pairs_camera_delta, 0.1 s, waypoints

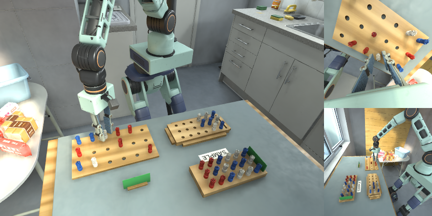R -202 85 697, -3 78 62, -44 55 -71, 30. Base. Camera 563, 4 -78 -63

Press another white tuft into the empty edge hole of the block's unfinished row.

position x=+0 y=+0 z=+0 rotation rx=+0.3 ry=-0.5 rz=-0.2 | base forward=+0 left=+0 turn_left=+0.0
